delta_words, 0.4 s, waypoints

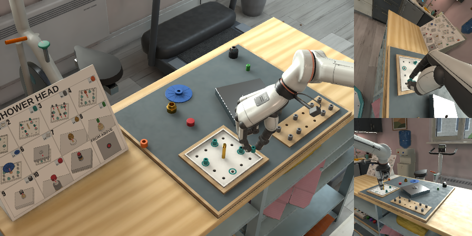R 222 1062 989, 2 100 1, -99 3 -16, 1, tips 22 51 176, 23 81 178, 9 64 89, -14 61 79, -31 59 72. Base. Camera 2008, 0 69 72, 100 0 0

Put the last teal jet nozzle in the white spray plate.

R left 54 down 7 near 40 ccw 3 tipleft 1 close 1t502510497i501490496m500500500r500500500l501500501
